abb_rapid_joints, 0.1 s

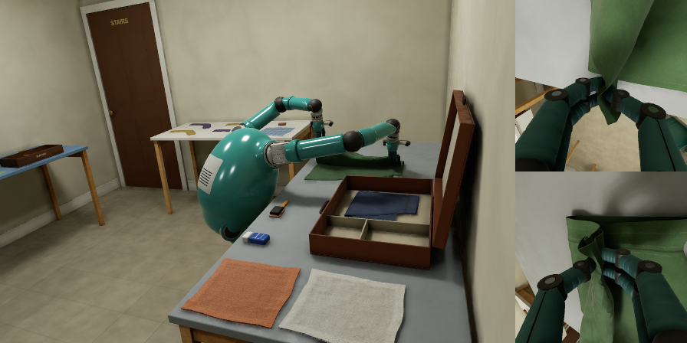R joints 116 80 -81 68 -65 62 -28, 703 -345 872, 40 33 -85, -67 -54 -52, 0, tips 0 -11 146, 12 6 146, -12 6 146. L joints 145 37 -80 94 -81 102 -55, 488 -15 952, 27 21 -94, -74 -58 -34, 0, tips 0 10 145, 12 -3 146, -12 -3 146. Torso joints 313. Base. Camera -781 -1717 1506, 42 85 -31, 87 -47 -10
T_ROB_R: MoveAbsJ [116.2,79.9,-80.6,68.3,-65.2,62.3,-27.8], vmax, fine, tool0;
T_ROB_R: g_MoveTo 0.2;
T_ROB_R: Set_thumb [0.0,-10.8,146.0];
T_ROB_R: Set_index [11.5,6.5,145.6];
T_ROB_R: Set_middle [-11.5,6.4,146.5];
T_ROB_L: MoveAbsJ [144.7,36.8,-80.4,94.4,-81.3,102.0,-55.0], vmax, fine, tool0;
T_ROB_L: g_MoveTo 0.0;
T_ROB_L: Set_thumb [0.0,10.0,144.6];
T_ROB_L: Set_index [11.5,-2.8,145.7];
T_ROB_L: Set_middle [-11.5,-2.7,145.8];
Set_torso [313.3];
Set_base [0.0,0.0,0.0];

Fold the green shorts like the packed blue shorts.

T_ROB_R: MoveAbsJ [116.5,77.7,-80.5,66.1,-65.6,62.6,-27.7], vmax, fine, tool0;
T_ROB_R: g_MoveTo 0.0;
T_ROB_R: Set_thumb [0.0,24.3,122.6];
T_ROB_R: Set_index [11.5,-18.3,131.4];
T_ROB_R: Set_middle [-11.5,-20.9,131.1];
T_ROB_L: MoveAbsJ [144.2,38.0,-80.6,93.9,-82.1,101.9,-56.7], vmax, fine, tool0;
T_ROB_L: Set_thumb [0.0,-21.3,124.0];
T_ROB_L: Set_index [11.5,21.4,130.9];
T_ROB_L: Set_middle [-11.5,21.6,131.2];
Set_base [-8.9,-7.3,0.0];
